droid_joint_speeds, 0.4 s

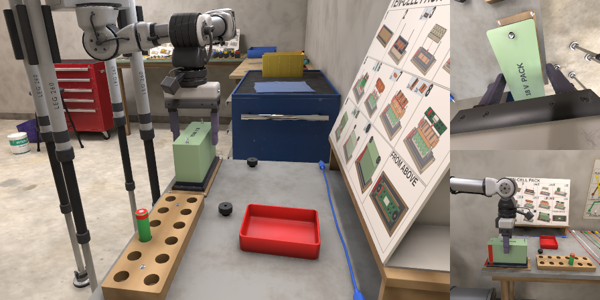R joints -54 96 90 108 84 89 -6, 718 -5 92, 0 0 -100, -76 -65 0, 76. Torso joints 665. Camera 1273 -373 327, -72 59 -37, 64 77 -3

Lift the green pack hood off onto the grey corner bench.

[0.00, 0.00, 0.00, 0.00, 0.00, 0.00, 0.00, 0.52, 0.000]
